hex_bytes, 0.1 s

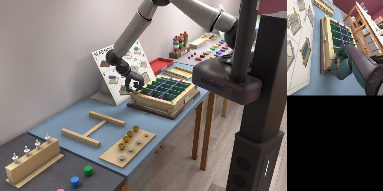R -42 597 1271, 0 100 0, 88 0 48, 8, tips 18 30 107, 18 62 108, 6 45 64, -10 42 57, -22 41 52. Base. Camera 1524, 0 44 90, 100 -1 0

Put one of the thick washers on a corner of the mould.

800800814800800800FFF800800800800800800800800800800800800800800800800800800
